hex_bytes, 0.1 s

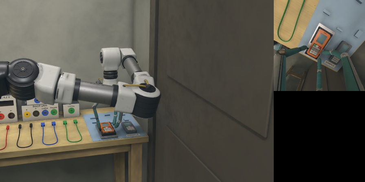R -100 560 1399, 3 100 -6, 96 -1 28, 52, tips 0 -58 200, 17 9 200, -17 10 200. Base. Camera 1407, 0 28 96, 100 -1 0

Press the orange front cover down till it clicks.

84D7C47FC81B8407FEB2C800800800800800800800800800800800800
